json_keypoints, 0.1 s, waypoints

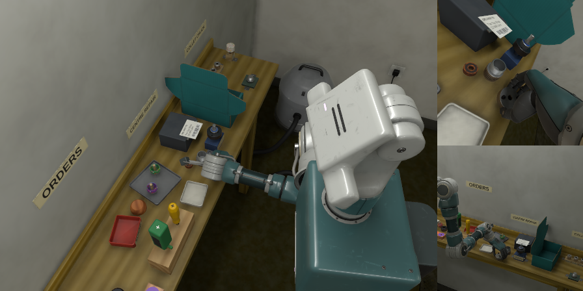R 322 -424 18, 0 -1 -100, -9 -100 1, 47, tips 15 17 124, 21 79 125, 4 80 125, -12 74 122, -28 76 109. Base. Camera 221 311 1185, 8 -59 -81, -99 -12 0
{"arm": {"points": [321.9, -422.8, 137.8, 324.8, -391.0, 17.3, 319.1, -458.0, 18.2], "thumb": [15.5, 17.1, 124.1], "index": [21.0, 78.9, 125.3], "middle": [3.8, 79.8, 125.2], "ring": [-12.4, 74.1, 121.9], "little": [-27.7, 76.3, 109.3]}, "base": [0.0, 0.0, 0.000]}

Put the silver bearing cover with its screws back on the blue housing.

{"arm": {"points": [321.9, -423.5, 140.1, 324.1, -398.4, 19.8, 319.9, -450.6, 20.3], "thumb": [19.1, 59.1, 109.2], "index": [20.2, 52.8, 118.9], "middle": [4.0, 64.2, 121.7], "ring": [-12.5, 73.9, 121.9], "little": [-27.6, 76.1, 109.3]}, "base": [0.1, 0.3, 0.000]}
